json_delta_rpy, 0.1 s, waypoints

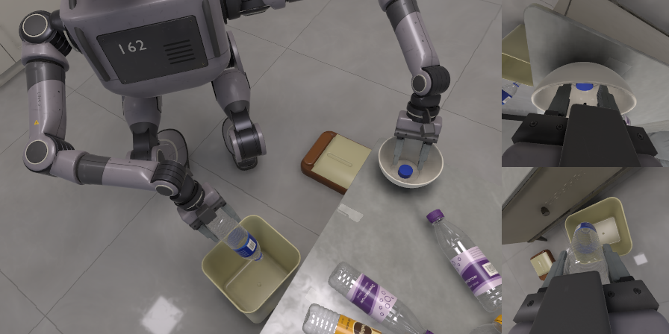R 497 65 500, 24 37 -90, 43 -87 -25, 61. L 437 549 514, 39 -18 -90, 53 85 6, 47. Camera 883 156 1346, -54 0 -84, 18 98 -11

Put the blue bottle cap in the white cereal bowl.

{"right": {"position": {"x": -1.0, "y": -1.2, "z": -14.5}, "rotation": {"roll": 0.4, "pitch": 0.0, "yaw": 0.0}, "grip": 0.60}, "left": {"position": {"x": -1.4, "y": 0.8, "z": 11.6}, "rotation": {"roll": -0.1, "pitch": -0.2, "yaw": 0.1}}}
